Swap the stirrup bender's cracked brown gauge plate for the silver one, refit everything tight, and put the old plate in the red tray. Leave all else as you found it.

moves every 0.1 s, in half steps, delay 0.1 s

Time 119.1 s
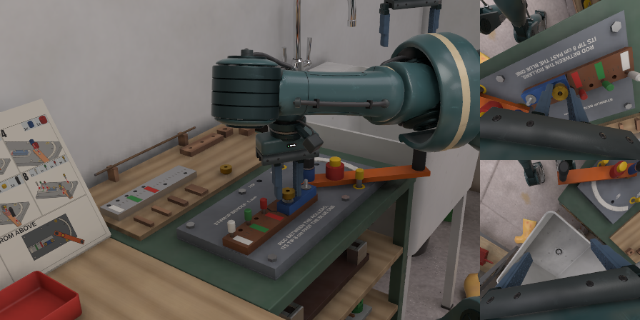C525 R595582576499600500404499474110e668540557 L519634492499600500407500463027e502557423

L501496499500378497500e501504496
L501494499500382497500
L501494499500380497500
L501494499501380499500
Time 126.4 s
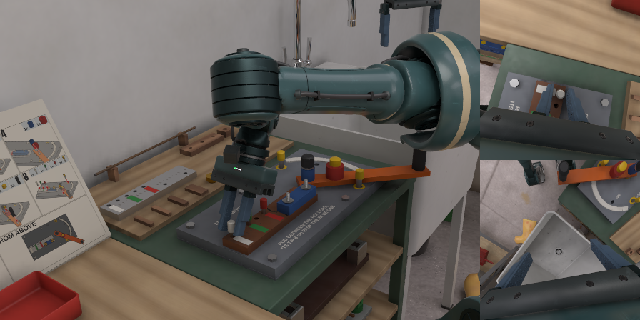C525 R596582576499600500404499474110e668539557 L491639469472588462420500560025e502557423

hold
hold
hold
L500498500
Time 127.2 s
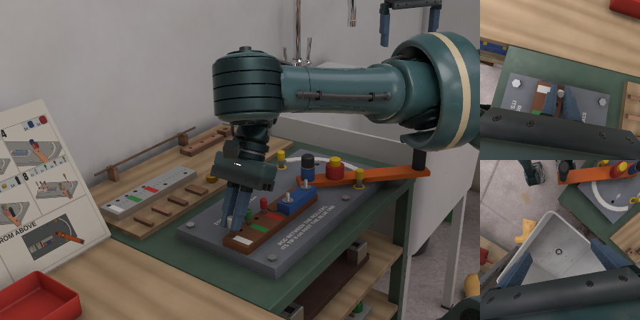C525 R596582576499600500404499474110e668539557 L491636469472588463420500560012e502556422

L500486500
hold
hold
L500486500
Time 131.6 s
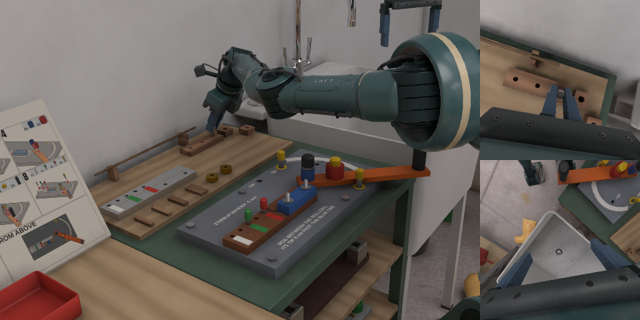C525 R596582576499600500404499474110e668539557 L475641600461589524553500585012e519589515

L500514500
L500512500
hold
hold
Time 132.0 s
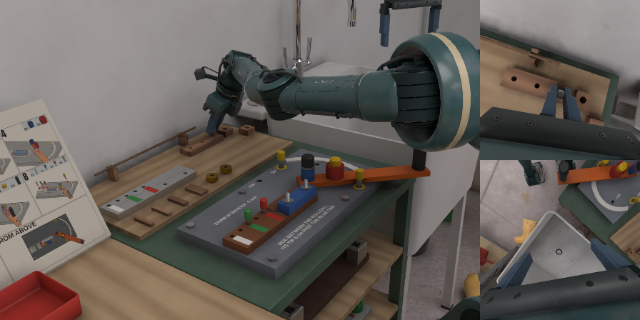C525 R596582576499600500404499474110e668539557 L474643600461589524553500585012e519590516

hold
L500500500500500500513
hold
hold
hold
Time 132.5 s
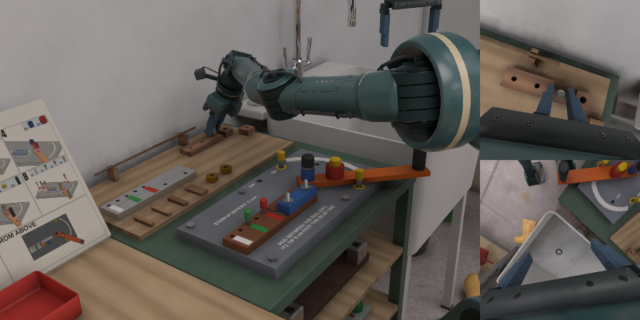C525 R596582576499600500404499474110e668539557 L475643600461589524553500585025e519590516

L500494500
L500484500
L500470500
L500460500
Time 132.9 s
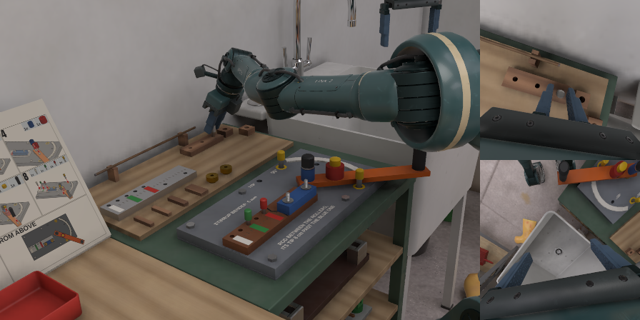C525 R596582576499600500404499474110e668539557 L475641600461589524553500585025e519589515

L500456494501494499500
L503460480503486494500
L505470460501480493500e461492465
L509484439501476493500
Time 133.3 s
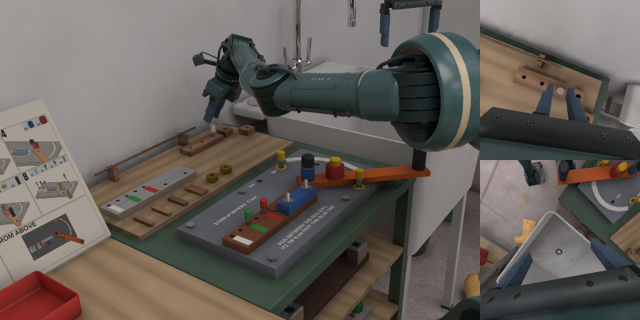C525 R596582576499600500404499474110e668539557 L475632597462589523547498588025e516587513

L513494418500472492500
L517498399498468490500
L517498391497464489500
L518498389497462489500
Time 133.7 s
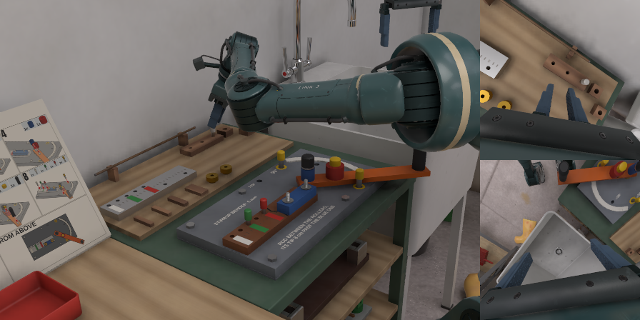C525 R595582576499600500404499474110e668540557 L479631579462591515527495596025e505588499

L520498388498462490500
L520498388497462492500
L518498387496462493500
L517498388496462493500
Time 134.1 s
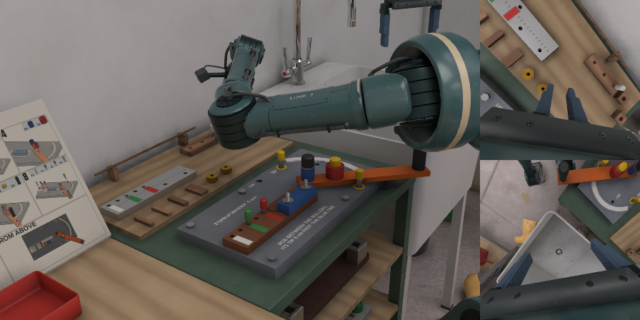C525 R596582576499600500404499474110e668540557 L483630556465594504500495600025e497589482

L518498387496460496500
L520496388496460496500
L520496391496462496500
L518498389494462497500
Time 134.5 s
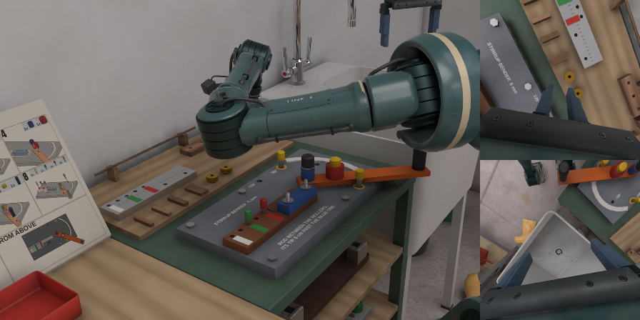C525 R596582576499600500404499474110e668540557 L488629532468595493472497596025e493586465

L518498389494460500500
L518496387494460500500
L518496389496462501500
L520496391494462503500
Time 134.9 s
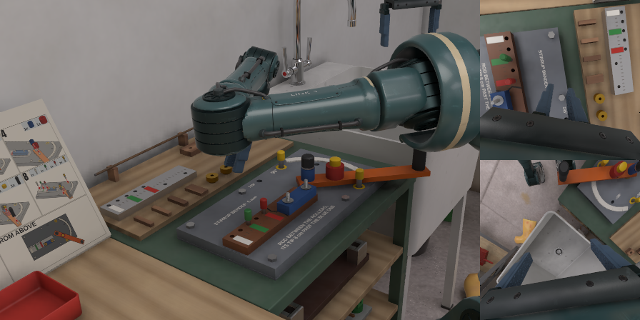C525 R596582576499600500404499474110e668540557 L492628509471594482446500584025e492577448

L520496391494462503500e520442422
L518496392494462503500
L516496409496468504500
L512498433496476504500
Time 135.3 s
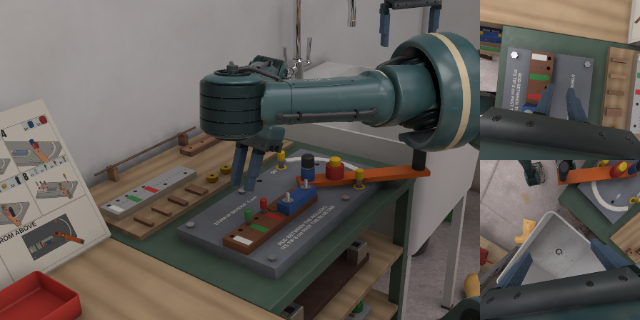C525 R596582576499600500404499474110e668540557 L497627486474592471425500567025e497564431

L507498462496486501500
L503500483497494500500
L500500497
hold
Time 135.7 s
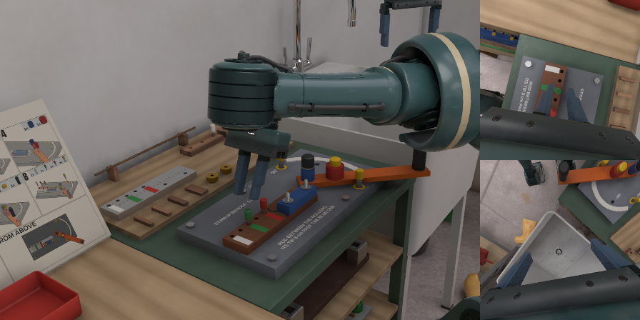C525 R596582576499600500404499474110e668540557 L498627479476591467420500560025e500559425

hold
L500522500
L500544500
L499552501
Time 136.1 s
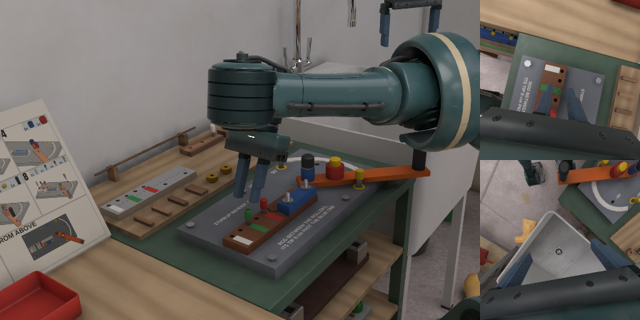C525 R596582576499600500404499474110e668539557 L498630479476591467420500560025e500559426

L500546503
L501536501
L500524500
L500512500
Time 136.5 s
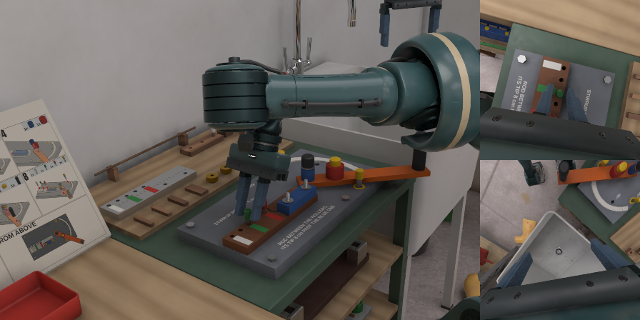C525 R596582576499600500404499474110e668539557 L498638479476591467420500560025e498561429

hold
L500500500
L500500500500500500475
hold
hold
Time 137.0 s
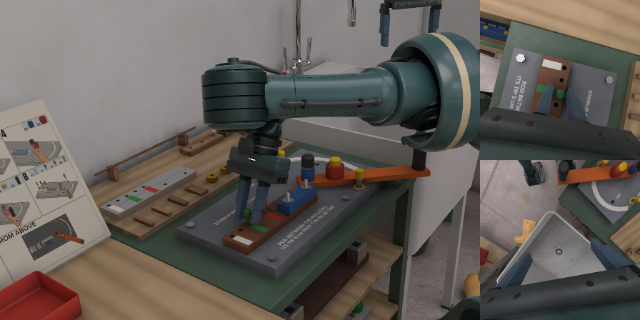C525 R596582576499600500404499474110e668539557 L498639479476591467420500560021e498561429

hold
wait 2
L500498500
L500488500
L500476500
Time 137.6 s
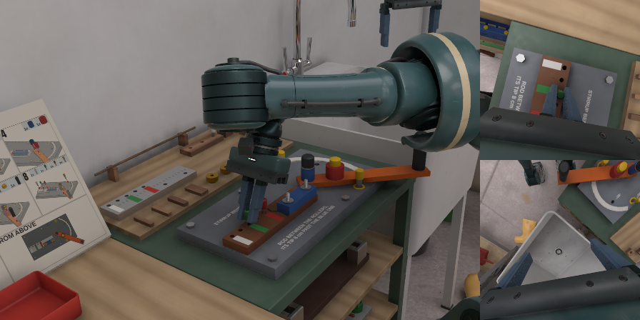C525 R596582576499600500404499474110e668540557 L498639479476591467420500560012e498561429

L500474500
L499478499
L500486500
hold
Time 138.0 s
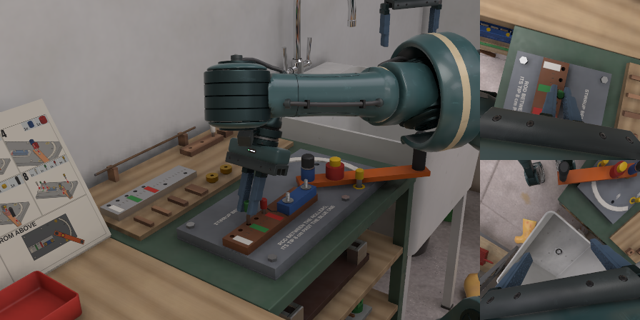C525 R596582576499600500404499474110e668540557 L498635479476591467420500560012e499560428

L500500500
hold
L500498500
L500486500
L500476503500502500500
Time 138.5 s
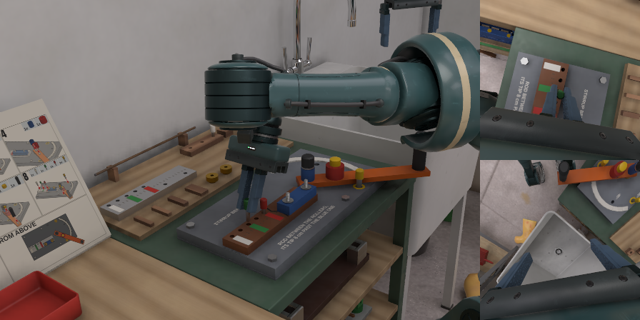C525 R596582576499600500404499474110e668539557 L498633479476591467420500560012e499560427

L497476511501506499500
L493484524500512497500
L487494554500522494500
L480502581503530491500
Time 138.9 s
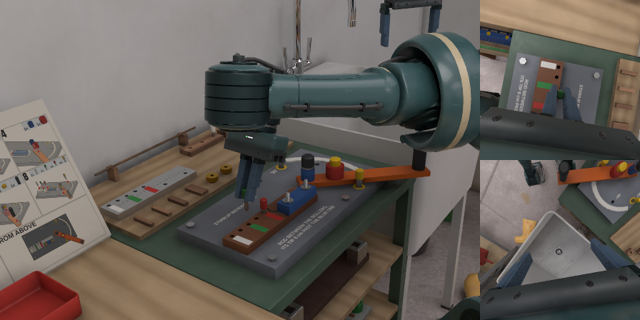C525 R596582576499600500404499474110e668539557 L497629483475592469424501565012e499560428

L476506599504536493500
L473506608506540494500
L472506612506542494500
L472506612507542496500
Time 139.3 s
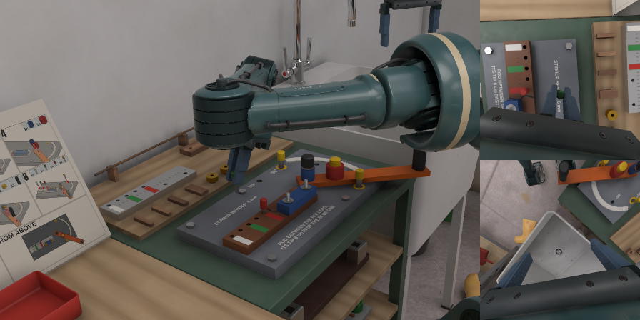C525 R596582576499600500404499474110e668539557 L492630504474594478444504583012e494571441

L472506612506544497500
L472506612504544499500e500540575
L471504614506542500500e505536578
L471504614506542503500e510530579
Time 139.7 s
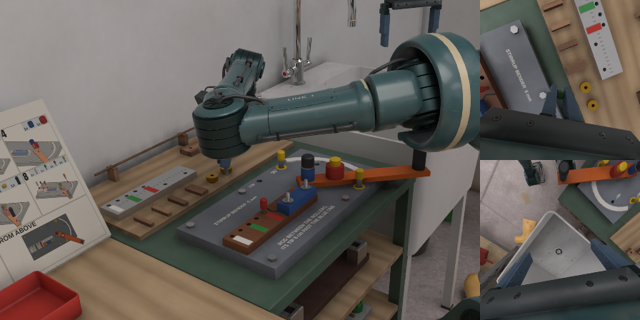C525 R596582576499600500404499474110e668540557 L485632528472595490473502596012e492582457

L472506612506542503500
L473504614506544503500
L472504615504544504500
L471504614504542507500
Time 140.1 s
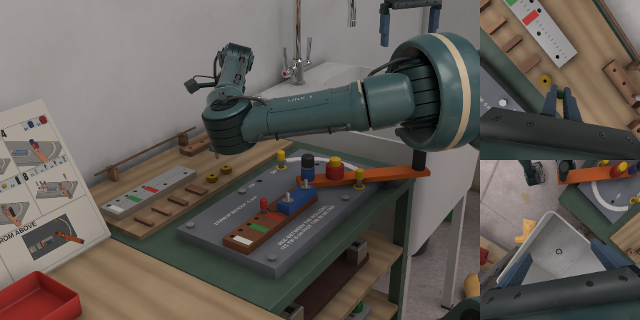C525 R596582576499600500404499474110e668540557 L479633551470595502504500600012e495588474

L471504614504542507500
L471504614504542510500
L472504612504542510500
L473502605503540511500
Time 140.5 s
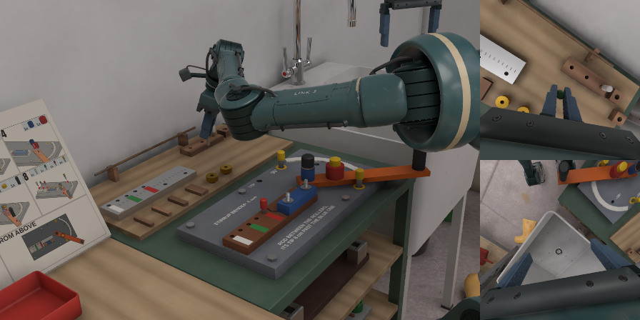C525 R595582576499600500404499474110e668540557 L472635575468594513534499594012e501590493

L477502584504532510500
L484500560504522507500
L489500528503510506500
L496498510
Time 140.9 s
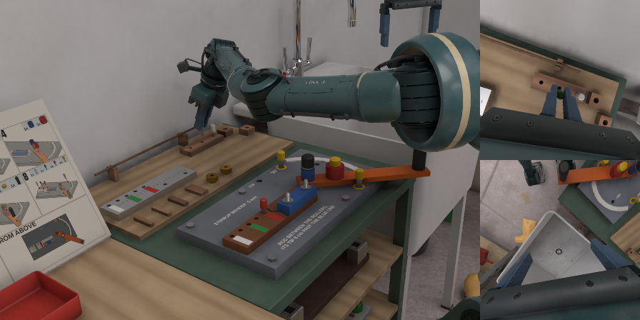C525 R596582576499600500404499474110e668540557 L468635591467592521553500585012e511587508

hold
hold
L497508500
L500516500
L501518501
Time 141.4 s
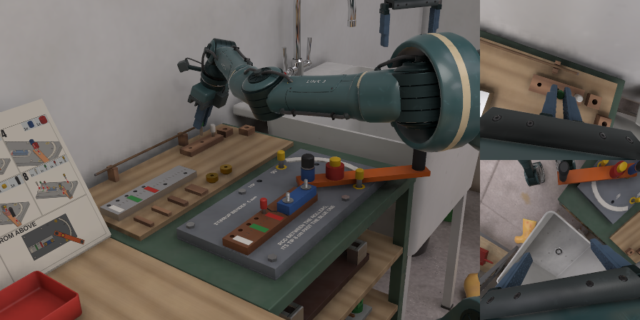C525 R596582576499600500404499474110e668540557 L468635591466592521553500585012e512587509

L500518500
L500520500
L500520500
L500512500
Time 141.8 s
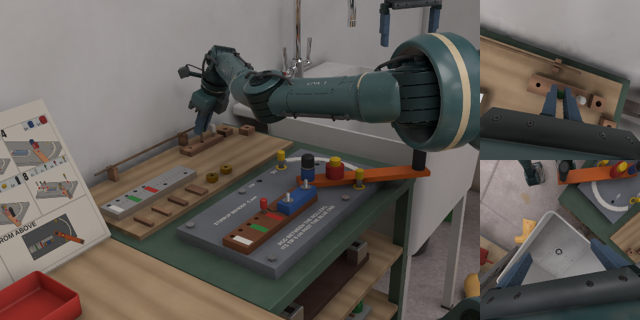C525 R596582576499600500404499474110e668540557 L468640591466592521553500585012e513589509

hold
hold
L500508500
L500516500
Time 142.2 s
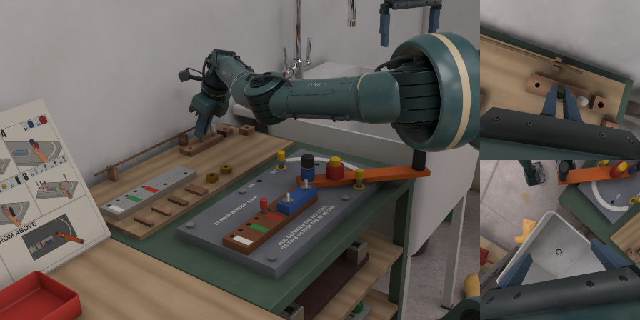C525 R596582576499600500404499474110e668540557 L468641591466592521553500585012e513589509

L500514500
hold
hold
L500502500500500500513
hold
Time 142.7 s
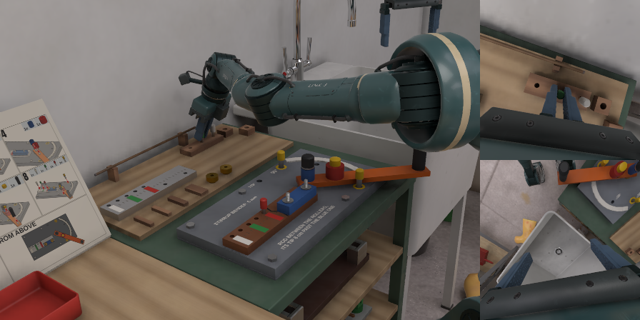C525 R596582576499600500404499474110e668540557 L468643591466592521553500585012e513590510

hold
hold
L500494500
L500484500
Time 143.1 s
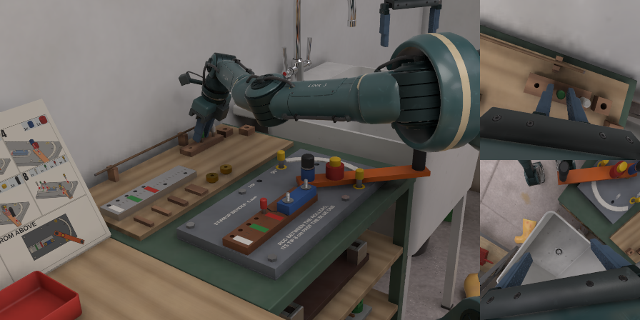C525 R596582576499600500404499474110e668540557 L468644591466592521553500585025e513590510

L500470500
L500460500
L503456494501494499500
L505458483503486494500
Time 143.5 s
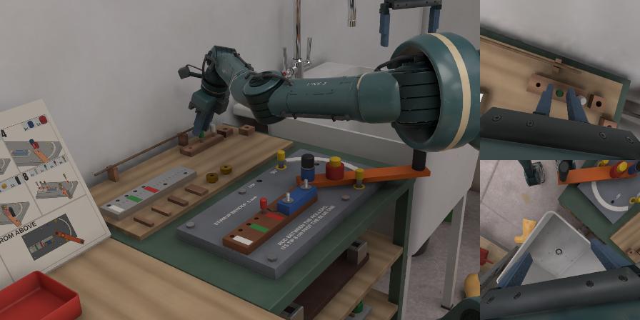C525 R596582576499600500404499474110e668540557 L468638591466592521553500585025e512588509

L511468466503478491500
L518482445501472493500e461504445
L524494423500468492500e454508433
L531498405498464490500e454508424
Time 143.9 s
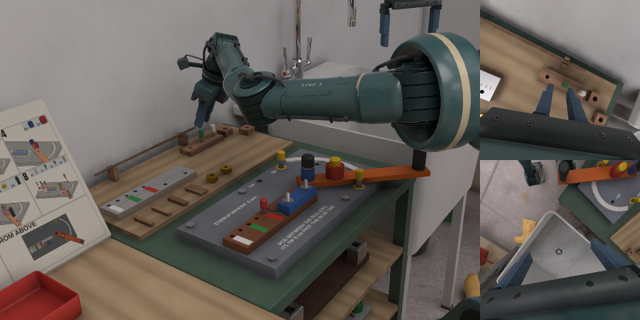C525 R596582576499600500404499474110e668540557 L471631584467593518539496592025e507587502

L534498396497460489500
L535498395496460490500
L535498395497458492500
L538496395497458492500
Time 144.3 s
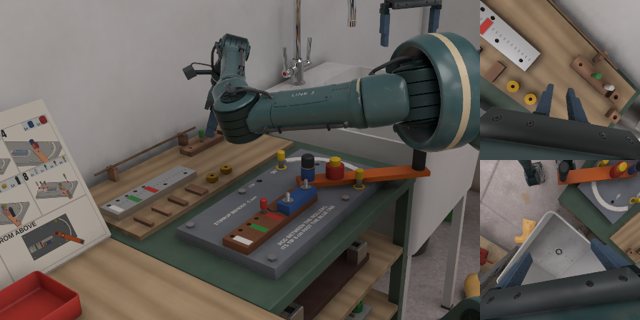C525 R596582576499600500404499474110e668540557 L478630564469595509513495599025e498589485

L537496393496458493500
L537498393496458493500
L537498393496456496500
L535496395494456497500
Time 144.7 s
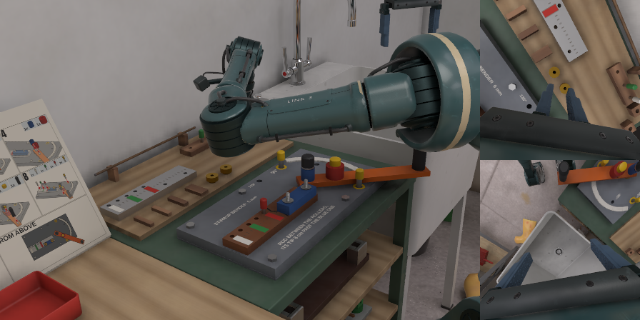C525 R596582576499600500404499474110e668540557 L486629542472596498482496598025e494587469

L535496395494458497500
L538496395496458499500
L538496395494458500500
L537496393494458500500
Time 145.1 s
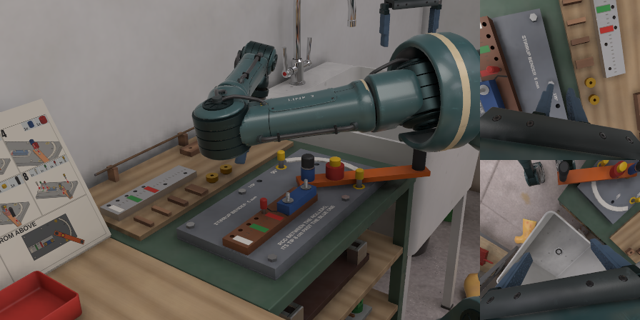C525 R596582576499600500404499474110e668540557 L494628520474596488453499588025e492581454

L535496398496458501500
L535496400494458503500
L530498415494464503500
L522498437496474501500e514470460
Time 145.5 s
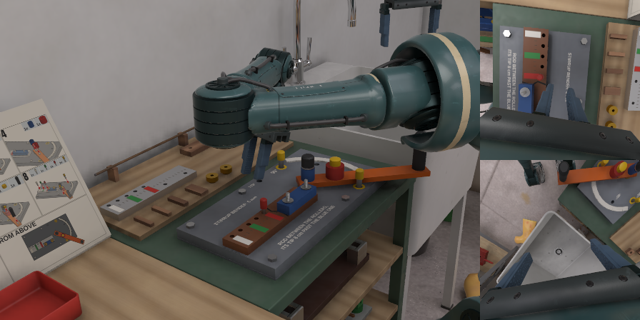C525 R596582576499600500404499474110e668540557 L502627498477595478428499570025e494569439

L512500462497484500500
L505500486
hold
L500500500
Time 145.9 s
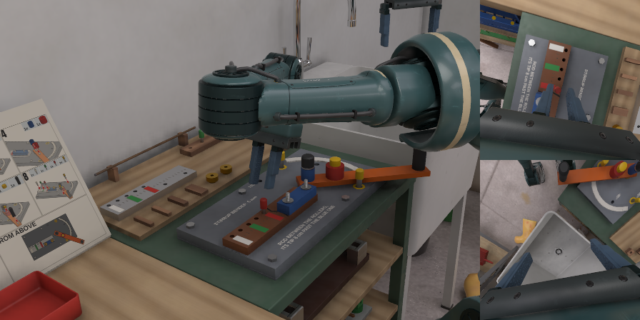C525 R596582576499600500404499474110e668539557 L506627489480594473420500560025e496565433

hold
L500500500
L501512501
L501532501
L500548500
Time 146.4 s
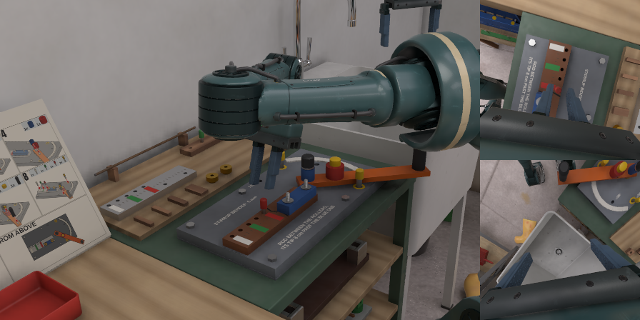C525 R596582576499600500404499474110e668539557 L506627489480594473420500560025e496565433

L500550500
L501542501
L501530501
L500518500
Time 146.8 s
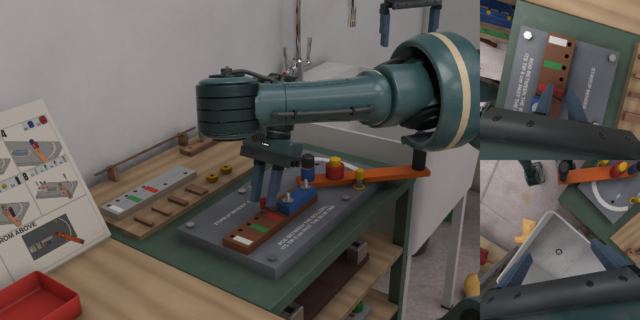C525 R596582576499600500404499474110e668539557 L506637489480594473420500560025e495566435

hold
hold
L500500500500500500475
hold
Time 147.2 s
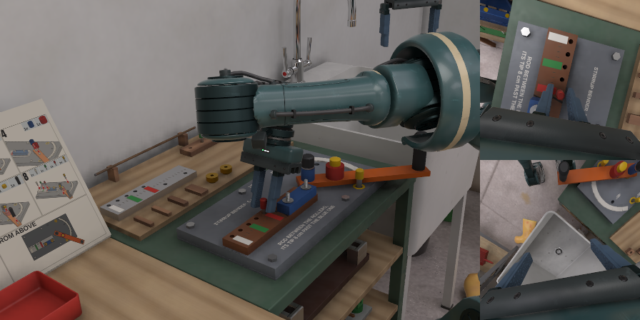C525 R596582576499600500404499474110e668539557 L506639489480594473420500560025e495567436

hold
hold
L500498500
L500488500
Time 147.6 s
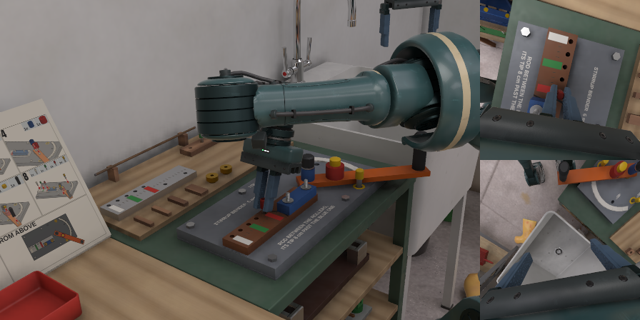C525 R596582576499600500404499474110e668539557 L506639489480594473420500560012e495567436

L500476500
L500474500
L500476500
L500486500
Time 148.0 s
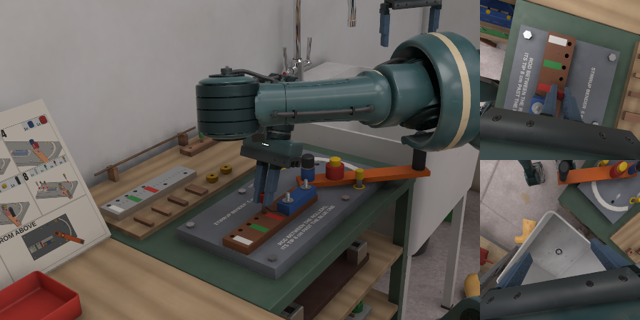C525 R596582576499600500404499474110e668539557 L506636489480594473420500560012e495566435

hold
hold
L500486500
L499474501
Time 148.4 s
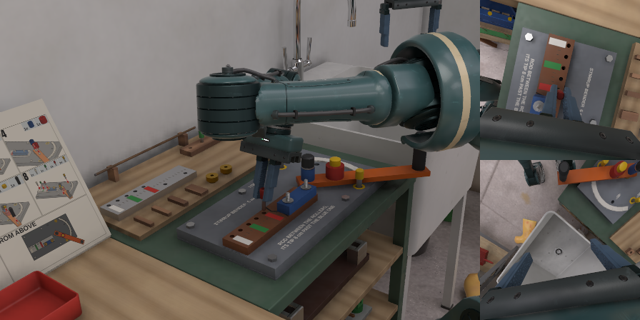C525 R596582576499600500404499474110e668539557 L506634489480594473420500560012e496566434

L496476510500506500500
L489484523500514497500
L478494546501524496500
L467500568503530494500
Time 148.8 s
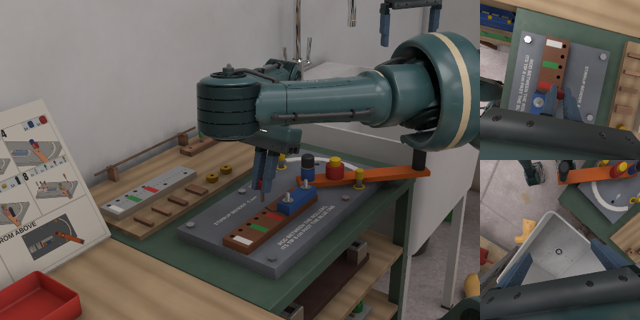C525 R596582576499600500404499474110e668539557 L505629491479594474423501564012e495566435

L460504587503536494500
L456504600506542494500
L455504601506544494500
L455504601506544497500
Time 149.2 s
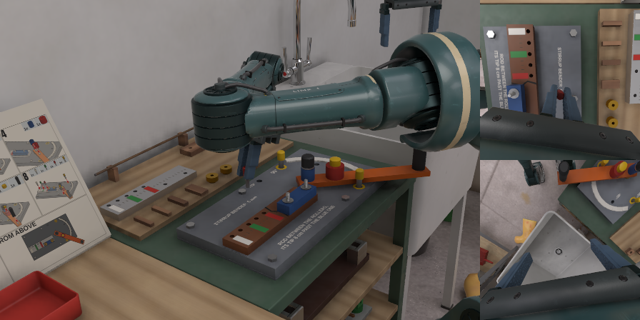C525 R595582576499600500404499474110e668539557 L497630508478596481442503581012e493575446

L453504603506546500500
L453502603506546500500
L453502603506544500500
L453502603504544501500
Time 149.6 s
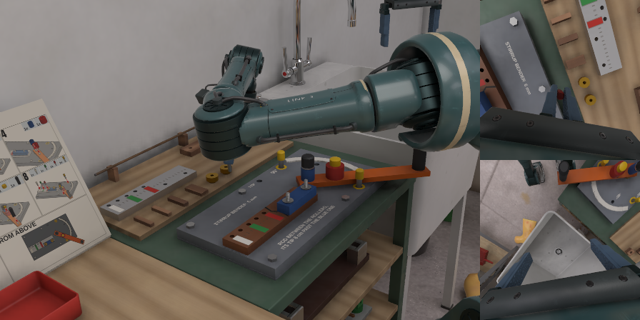C525 R596582576499600500404499474110e668539557 L487631529477597491471502596012e492584460

L453504600504544504500
L453502603504546504500
L453502603506546506500
L453502603504544507500
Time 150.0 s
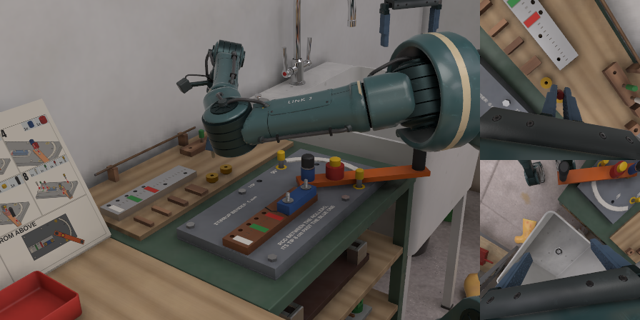C525 R596582576499600500404499474110e668539557 L476632550475597501503500600012e495589476

L453502603504544507500
L455502598506542508500
L459502585504536510500
L468502567503530508500
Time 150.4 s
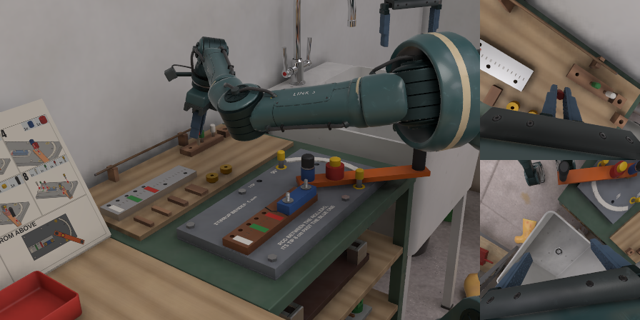C525 R596582576499600500404499474110e668539557 L466633571474596512535498594012e502589494

L479510544502524507500
L486520526500518506500
L492516511499510504500
hold
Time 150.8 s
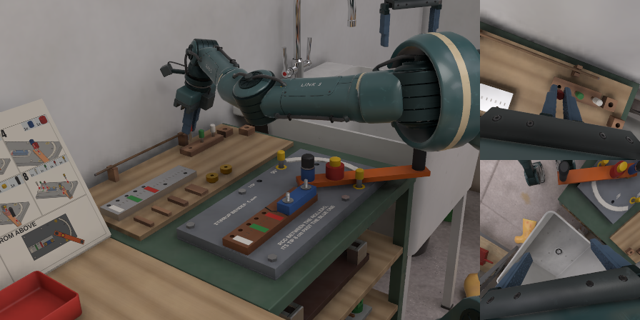C525 R596582576499600500404499474110e668539557 L461635581473595517551500586012e508587504

hold
hold
L501508501
L503514503501500499500
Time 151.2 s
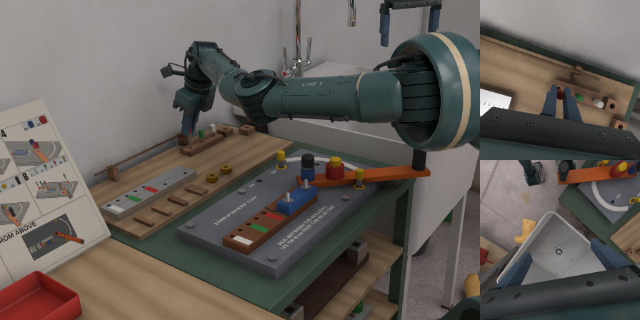C525 R596582576499600500404499474110e668539557 L461636582472594517553500585012e509587505

L501518501
L500518500
L500518500
L500518500
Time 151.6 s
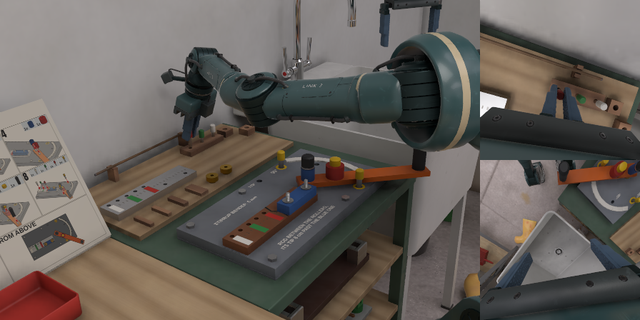C525 R595582576499600500404499474110e668539557 L461640582473595518553500585012e509588505

L500514500
hold
hold
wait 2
L500506500
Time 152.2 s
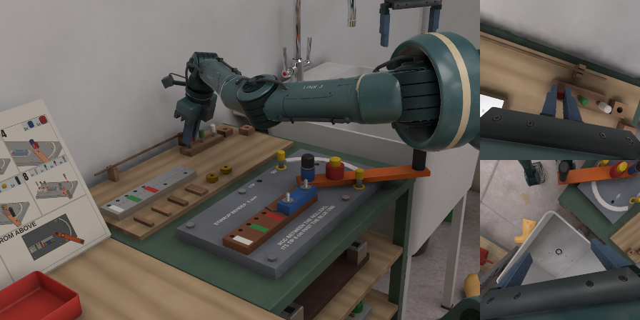C525 R595582576499600500404499474110e668539557 L461642582472595517553500585012e510589505

L500514500
L500514500
hold
hold
